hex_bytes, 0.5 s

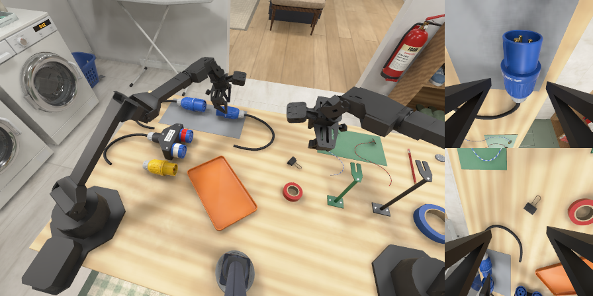R 268 493 427, -6 95 31, -15 30 -94, 66. L 21 591 683, 35 94 1, 17 -7 98, 66. Camera 1461, 0 79 61, 100 0 0

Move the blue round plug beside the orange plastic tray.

7F68018028008008000008267FC8917CE8447DB000
